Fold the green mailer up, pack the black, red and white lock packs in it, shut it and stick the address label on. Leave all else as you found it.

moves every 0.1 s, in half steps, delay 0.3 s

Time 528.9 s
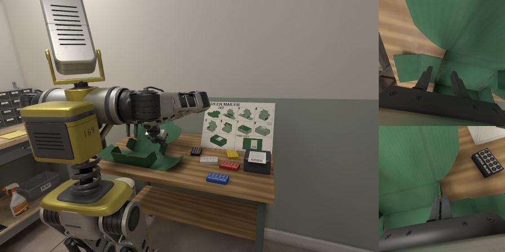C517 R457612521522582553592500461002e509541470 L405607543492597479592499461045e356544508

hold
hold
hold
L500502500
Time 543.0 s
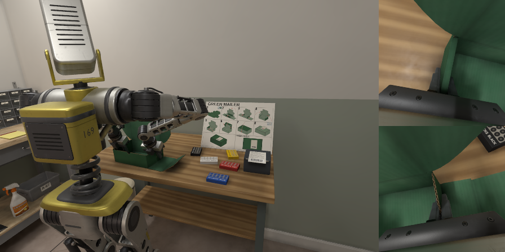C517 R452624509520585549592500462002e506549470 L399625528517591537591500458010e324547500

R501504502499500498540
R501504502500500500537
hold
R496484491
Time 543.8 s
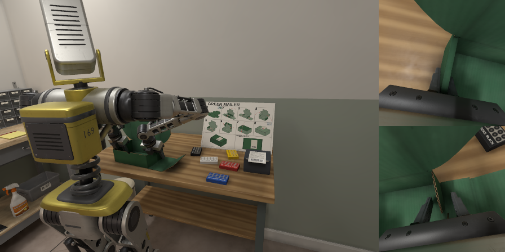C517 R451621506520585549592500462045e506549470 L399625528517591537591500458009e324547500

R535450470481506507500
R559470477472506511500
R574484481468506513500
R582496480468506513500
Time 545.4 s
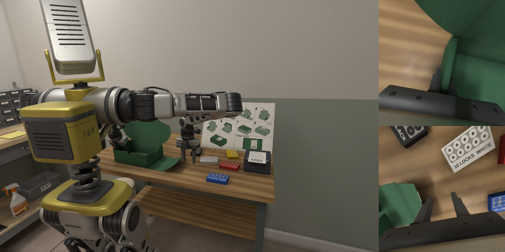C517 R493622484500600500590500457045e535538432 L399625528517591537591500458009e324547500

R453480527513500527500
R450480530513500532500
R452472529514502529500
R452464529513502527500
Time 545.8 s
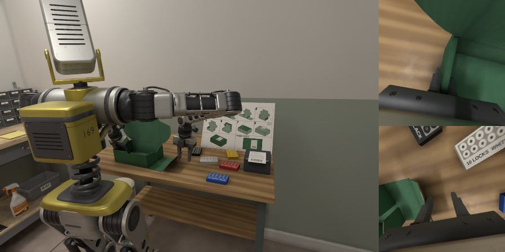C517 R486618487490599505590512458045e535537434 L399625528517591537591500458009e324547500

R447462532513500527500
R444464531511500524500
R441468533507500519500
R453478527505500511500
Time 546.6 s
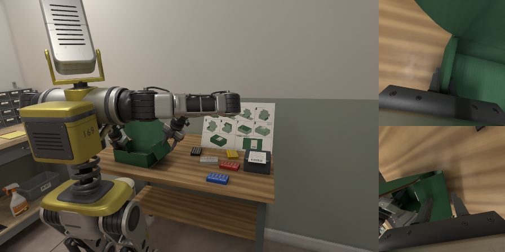C517 R464605497458588520580547462045e534538435 L399625528517591537591500458009e324547500

hold
hold
hold
R494512509507500515515
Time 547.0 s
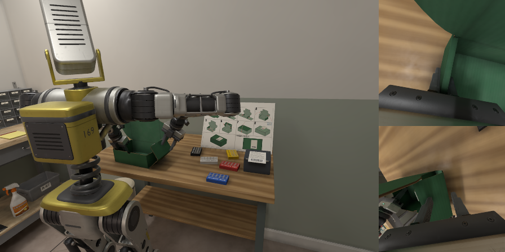C517 R464604498458588520580547462045e534538435 L399625528517591537591500458009e324547500

R486520516513498527500
R477526520511500524500e497518499
R466526524506500513500e491516523
R462514522498500501500e484508541
R464500521494500490500
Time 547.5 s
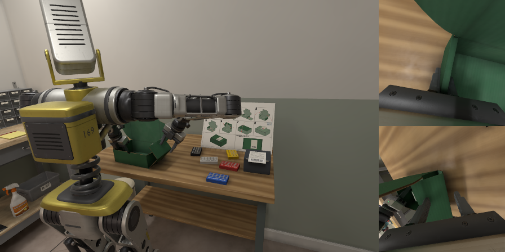C517 R463606499449582524575557466060e535540433 L399625528517591537591500458009e324547500

R460494523491500482500
R457494523489500479500
R462496522490500478500
R469502518490500478500
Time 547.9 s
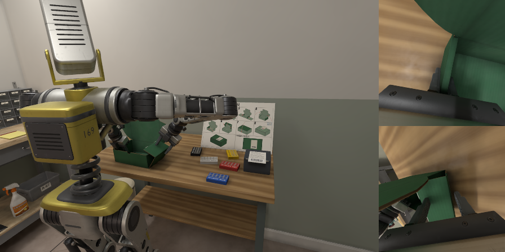C517 R455608503447581525573559466060e532542440 L399625528517591537591500458009e324547500

R480520513492500472500
R490536506493500467500
R496540505496502464500
R498538504501502464500e449496550
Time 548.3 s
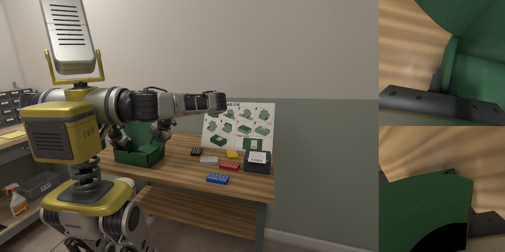C517 R447607507461590519582543462060e524539455 L399625528517591537591500458009e324547500

R499536503503502465500e445498547
R501534502507504467500e451504539
R502522503506502480500e467504523
hold
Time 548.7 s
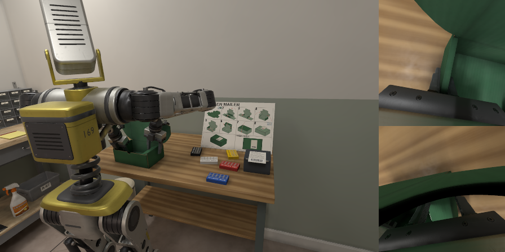C517 R445614507486598517590520460060e513539466 L399625528517591537591500458009e324547500

hold
hold
R518514495504502488468
R531524489514504477500
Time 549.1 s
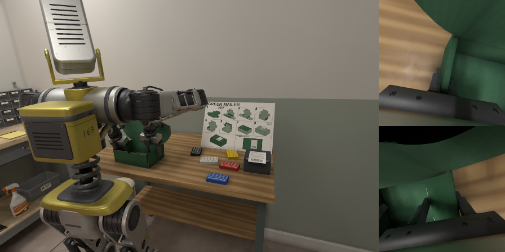C517 R445619507502598521591507459061e507539472 L399625528517591537591500458009e324547500

R533532488521504477500
R516526495525500487500
R512520497513500491500
hold
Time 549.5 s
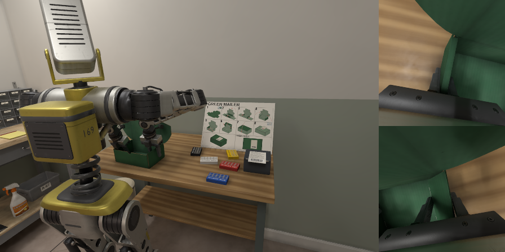C517 R448621506511596526591501458032e505540472 L400625528517591537591500458009e324547500

hold
hold
hold
hold
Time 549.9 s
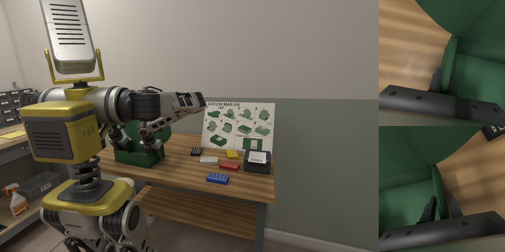C517 R450623505517591538591501458029e504542473 L400625528517591537591500458009e324547500

hold
R506506501499500498479
hold
hold
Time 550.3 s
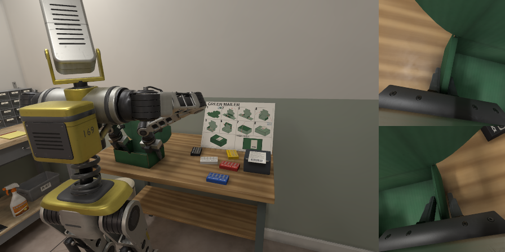C517 R450623505517591537591501458029e504542473 L400625528517591537591500458009e324547500

R498504504
R498506504
R498508504498500501497
R498514504
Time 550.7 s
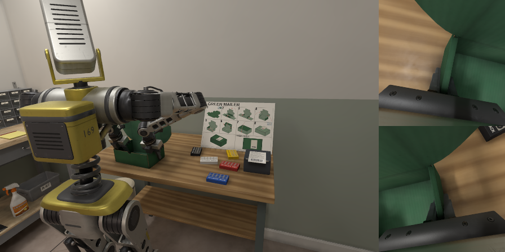C517 R450624505517591537591500458010e505542472 L400625528517591537591500458009e324547500

R498526504
R498536504e491514504
R498544504
R497548502
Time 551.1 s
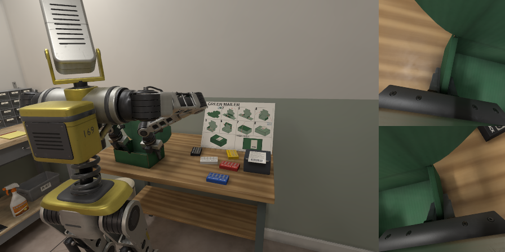C517 R451624505517591537591500457009e505542472 L400625528517591537591500458009e324547500

hold
hold
R498540504
hold
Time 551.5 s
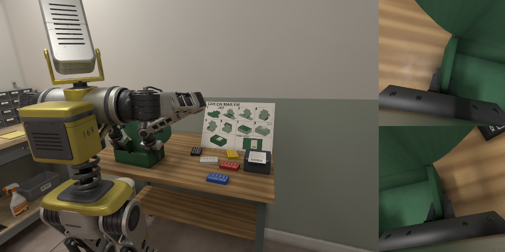C517 R451624505518591538590500457009e504543473 L400625528517591537591500458009e324547500

R498530504500498500540 L496528500500498500525
R498516504500498500540 L496514500
R499490506502500499540 L496490500
R500462507503502498533 L497462502
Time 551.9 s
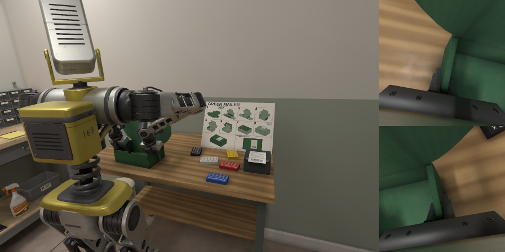C517 R450625505517591537590500457009e504543473 L400625528517591537591500458009e324547500

R500432504e506458501 L496430505
R503410498e511440498 L493410507
R516406495500498500500 L489418512501506497500
R540414491497496499500 L489444512503520493500
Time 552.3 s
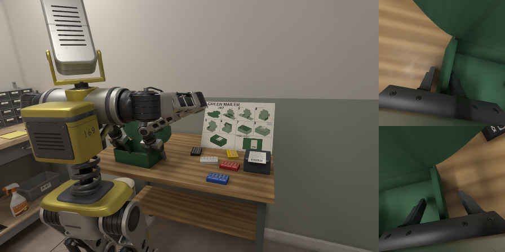C517 R450622506516592536591500458082e505541472 L399622528517592536591500458034e323546500

R562432486494494502500 L490464511503528491500
R580452480492492503500 L490474511504532488500
R592466477491490504500 L490478514504534488500
R595472477489490502500e568480402 L487480513504534488500
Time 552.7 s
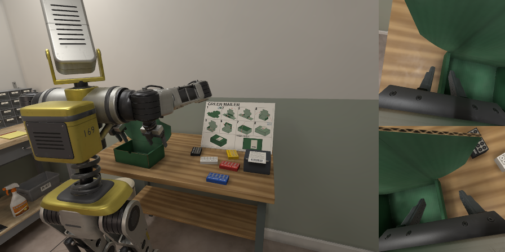C517 R454602504516592536591500459082e512528468 L397605530522591536588498452034e316537498

R595482489489490502500e550488411 L485480514504534488500
R592498510489490502500e538500426 L482482516504534488500
R584516534491490504500e517508460 L482482516504534488500
R566534558491488504500 L484482515504534488500
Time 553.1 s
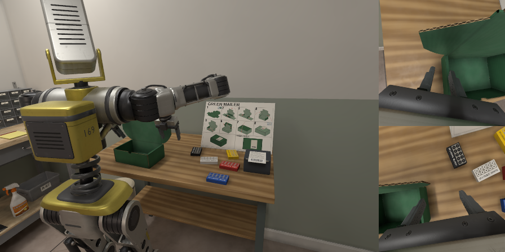C517 R474593500512594531594500466082e528522448 L395599533538587531573493432034e308534492

R553546571491488501500 L482480516504534488500
R547550577491490501500 L482482516504534488500
R547548577492492503500 L483482514505534490500e493500493
R547548577492490503500 L484482512505534490500
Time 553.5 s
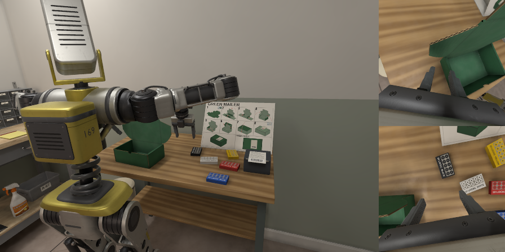C517 R492595506507597524596500474082e533524439 L391595536553582522552489415034e302534487

R535538558494492502500 L485480514504534488500
R514520529 L488480515504536488500
L494478516506536487500
L498480515506534487500
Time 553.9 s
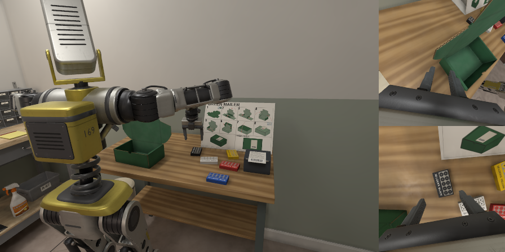C517 R502606523503598518598500481082e528528450 L387590539564576510528489405034e300534485

L501482516504534488500
L505480518504534488500
L507480519504534488500
L507480519504534488500
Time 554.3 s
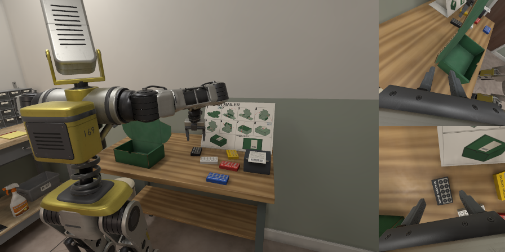C517 R504608526503599517598500482082e526530453 L385585543572569494501491400034e304537488

L510480520504534488500
L511480521505532490500e564496540
L508484516505524492500
L504492507502512496500
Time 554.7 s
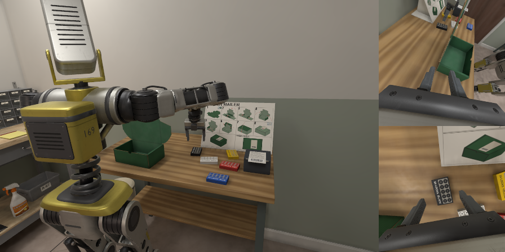C517 R504608526503599517598500482082e526530453 L386581547574563477475494403034e313540495

hold
hold
hold
hold
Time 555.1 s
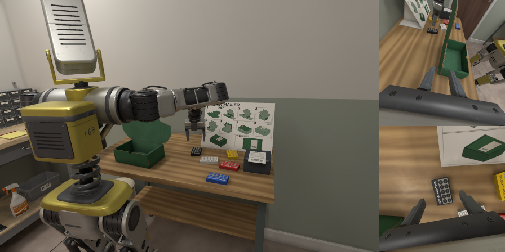C517 R504608526503599517598500482082e526530453 L388577550573559465457499410034e323539502

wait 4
R499500498
hold
hold
hold
R501530502
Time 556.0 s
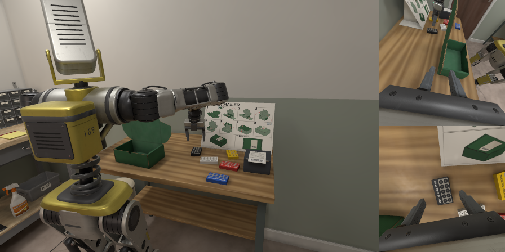C517 R504608526503599517598500482082e526530453 L388577550573559465457499409034e323539502

R500558504
R499570503e486524519
R500566500e486524519
R500554500e491526508
R500536500
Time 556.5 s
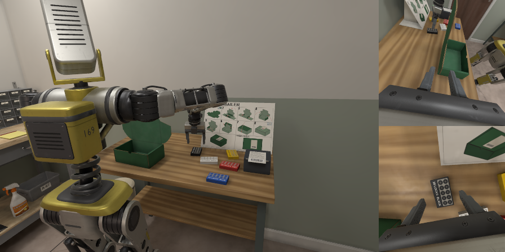C517 R504614527503599517598500482082e525533454 L388577550573559465458499409034e323539502

R498516501
R500506500
hold
hold
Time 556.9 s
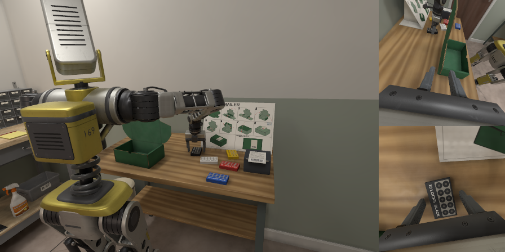C517 R504626527503599517598500482082e522538457 L388578550573559465458499409034e323539502

R500498500500500500469
hold
hold
R500500500500500500494
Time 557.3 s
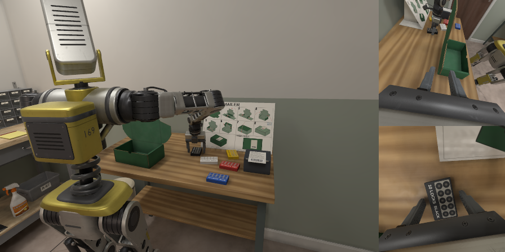C517 R504627527503599517598500482082e522539457 L388577550573559465458499409034e323539502

hold
hold
R500456500
R498412497
R493408474500502500500
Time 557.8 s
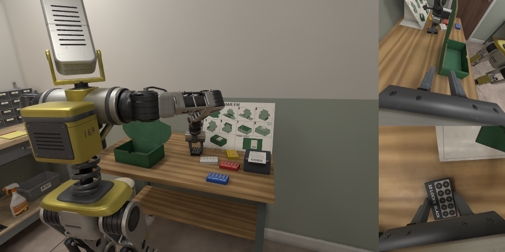C517 R504627527503599517598500482054e522538457 L388577550573559465458499409034e323539502

R485432448e530458457 Le500498500
R480470425500504500500 L500500500
R472504409500508500500
R459508407498508501500
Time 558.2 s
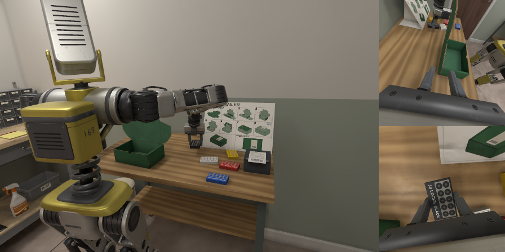C517 R503613524503598517598500482054e526532452 L388577550573559465458499409034e323539502

R446494416498508501500
R432472434497508499500e503488491
R423456450497508499500e493478514
R416448459498506501500
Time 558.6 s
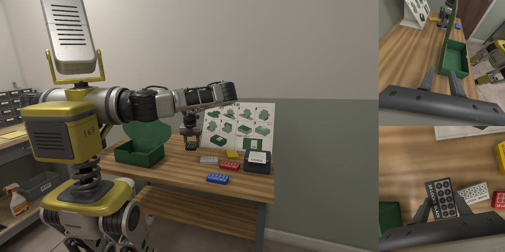C517 R497610506504598517597500477054e532529441 L388577550573559465457499409034e323539502

R416448466500506500500
R410460482500506500500
R404472502500508500500
R404490524498508501500e435490592
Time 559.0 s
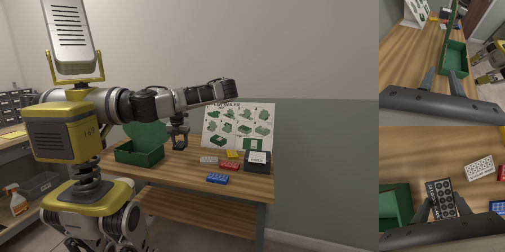C517 R481601494505598517596500472054e532525442 L388577550573559465457499409034e323539502

R407504543498508501500e425494591
R409512551500506500500e420506582
R410514553501506502500e415512571
R410514553501506502500e416514561
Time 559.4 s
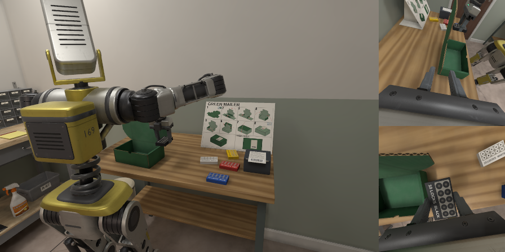C517 R461595494506598516594499466054e522522458 L388577550573559465457499409034e323539502

R411512554503506501500e413514553
R411512554503506501500e410514546
R417514548500506500500
R448508531
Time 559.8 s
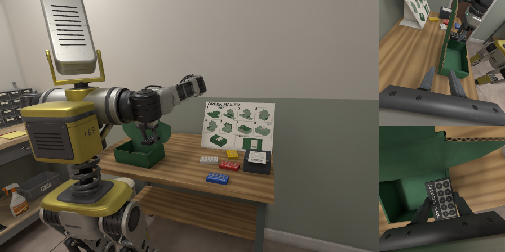C517 R440598505507599515592499461054e503524475 L388577550573559465458499409034e323539502

R484502512
hold
R503500501501500502500
hold
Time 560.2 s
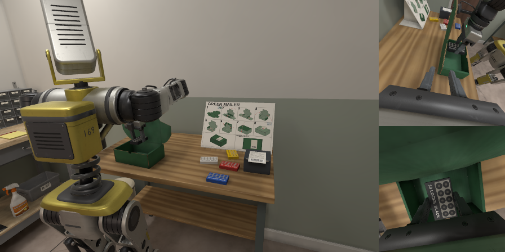C517 R424600514508599515590499457054e485528483 L388578550573559465458499409034e323539502

hold
hold
R501544502
R501588502
